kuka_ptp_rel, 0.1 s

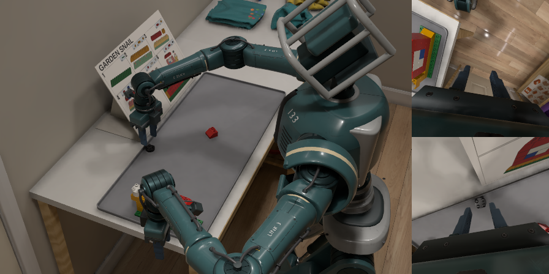R joints 82 21 -93 60 -93 81 -123, 586 -153 56, 0 0 -100, -31 -95 0, 41. L joints 95 73 -96 120 90 -88 -131, 381 315 140, 0 1 -100, -4 100 1, 46. Torso joints 356. Base. Camera 73 1073 1188, 19 -73 -65, -97 -25 -1

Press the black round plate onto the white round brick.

R: PTP_REL {A1 -1.35, A2 -0.53, A3 -0.35, A4 -1.22, A5 -0.49, A6 -1.32, A7 -1.08}
L: PTP_REL {A1 0.00, A2 -0.06, A3 0.00, A4 -0.07, A5 0.02, A6 -0.02, A7 -0.01}
